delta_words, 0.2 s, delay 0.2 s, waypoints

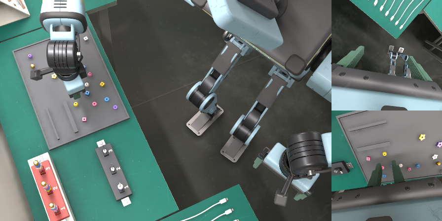R -220 1208 571, 0 100 -1, -45 1 89, 26. L 314 1044 268, 0 100 0, -77 0 64, 110. Base. Camera 2099, 4 92 39, 100 -4 0

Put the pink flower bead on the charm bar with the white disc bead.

R left 45 down 16 away 85 cw 2 tipleft 1 L right 0 tipaway 0 B500500500
